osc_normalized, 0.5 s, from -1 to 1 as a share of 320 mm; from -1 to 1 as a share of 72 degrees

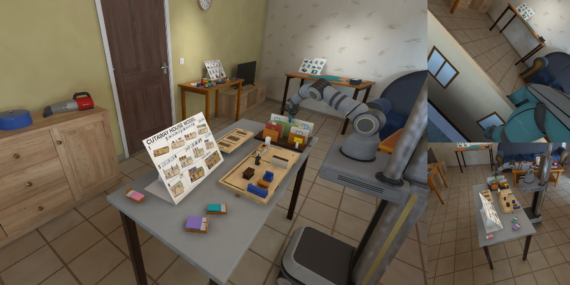R 483 -390 61, 0 0 -100, 0 -100 0, 3, tips 12 32 104, 20 48 106, 5 48 106. Base. Camera 112 1105 637, 51 -73 -46, -81 -58 2

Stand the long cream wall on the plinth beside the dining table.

[0.000, 0.000, 0.161, 0.000, 0.000, 0.000, 1.00, 0.000, 0.000, 0.000, 0.000, 0.000, 0.000, 0.000, 0.000, 0.000, 0.000, 0.000, 0.000]
